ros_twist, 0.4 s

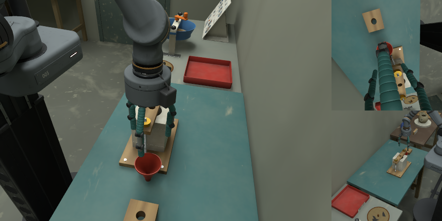R 467 -60 186, 0 0 -100, -84 -55 0, 98. Base. Camera 612 -463 628, -19 75 -63, 96 28 5

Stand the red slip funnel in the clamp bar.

twist: {linear: {x: 0.005, y: -0.010, z: -0.141}, angular: {x: 0.01, y: 0.00, z: 0.42}}
gripper: {position: 0.098}
cmd_vel: {linear: {x: 0.000, y: 0.000}, angular: {z: 0.000}}
